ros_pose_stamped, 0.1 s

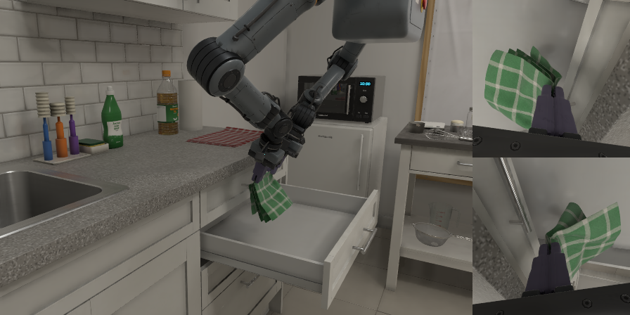R 321 -53 867, 37 31 -88, -92 -3 -40, 3. L 319 57 868, 39 -19 -90, 92 3 40, 3. Base. Camera -233 1101 1220, 50 -83 -24, -85 -52 1
right_pose: {position: {x: 0.3211, y: -0.0528, z: 0.8667}, orientation: {x: -0.717, y: 0.652, z: -0.035, w: 0.245}}
right_gripper: {position: 0.0029}
left_pose: {position: {x: 0.3187, y: 0.0571, z: 0.8677}, orientation: {x: 0.693, y: 0.685, z: 0.076, w: 0.211}}
left_gripper: {position: 0.0034}
base: {forward: 0.0000, left: 0.0000, turn_left: 0.000}

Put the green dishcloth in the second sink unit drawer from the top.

right_pose: {position: {x: 0.3339, y: -0.0574, z: 0.8209}, orientation: {x: -0.718, y: 0.654, z: -0.030, w: 0.237}}
right_gripper: {position: 0.0000}
left_pose: {position: {x: 0.3311, y: 0.0551, z: 0.8217}, orientation: {x: 0.693, y: 0.687, z: 0.069, w: 0.206}}
left_gripper: {position: 0.0004}
base: {forward: 0.0001, left: 0.0000, turn_left: 0.000}
